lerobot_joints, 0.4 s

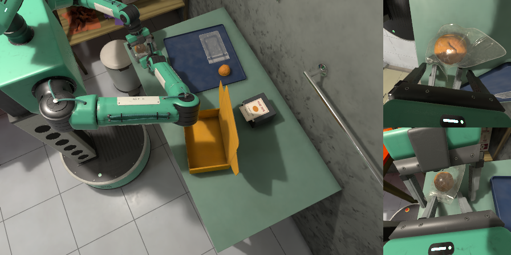R joints 80 20 -117 105 -92 12 -20, 439 120 19, -9 78 -62, 99 11 1, 50. L joints 29 45 -50 123 64 -76 -25, 439 121 25, 5 -47 -88, 99 12 0, 104. Torso joints 615. Base. Camera 305 -747 1187, 15 33 -93, 91 -41 0
{"right_j1.pos": 80.1, "right_j2.pos": 20.3, "right_j3.pos": -117.3, "right_j4.pos": 105.2, "right_j5.pos": -92.0, "right_j6.pos": 12.4, "right_j7.pos": -20.0, "right_grip.pos": 45, "left_j1.pos": 29.2, "left_j2.pos": 45.0, "left_j3.pos": -49.6, "left_j4.pos": 123.3, "left_j5.pos": 63.7, "left_j6.pos": -76.4, "left_j7.pos": -24.5, "left_grip.pos": 95, "t1.pos": 615.0, "forward.pos": 0.0, "left.pos": 0.0, "turn_left.pos": 0.0}

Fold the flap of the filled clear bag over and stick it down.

{"right_j1.pos": 80.0, "right_j2.pos": 22.1, "right_j3.pos": -117.1, "right_j4.pos": 106.0, "right_j5.pos": -90.0, "right_j6.pos": 12.8, "right_j7.pos": -22.8, "right_grip.pos": 45, "left_j1.pos": 29.5, "left_j2.pos": 45.1, "left_j3.pos": -49.6, "left_j4.pos": 124.3, "left_j5.pos": 63.5, "left_j6.pos": -77.2, "left_j7.pos": -23.5, "left_grip.pos": 100, "t1.pos": 615.1, "forward.pos": 0.0, "left.pos": -0.2, "turn_left.pos": 0.0}
